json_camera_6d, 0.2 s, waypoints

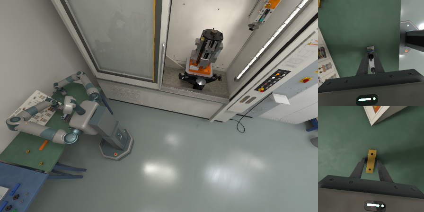R -1324 -121 1691, -5 53 85, -70 -63 35, 46. L -1196 86 1466, -5 52 85, 98 19 -6, 19. Base. Camera 1460, 5 -52 -85
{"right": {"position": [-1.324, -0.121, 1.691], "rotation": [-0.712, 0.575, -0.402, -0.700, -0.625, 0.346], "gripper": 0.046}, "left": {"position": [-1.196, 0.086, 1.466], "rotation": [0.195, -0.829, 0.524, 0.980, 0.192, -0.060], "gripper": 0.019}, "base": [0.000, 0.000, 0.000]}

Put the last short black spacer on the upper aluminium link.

{"right": {"position": [-1.324, -0.120, 1.693], "rotation": [-0.712, 0.576, -0.401, -0.700, -0.627, 0.342], "gripper": 0.046}, "left": {"position": [-1.196, 0.087, 1.467], "rotation": [0.195, -0.830, 0.523, 0.980, 0.192, -0.060], "gripper": 0.011}, "base": [0.000, 0.000, 0.000]}
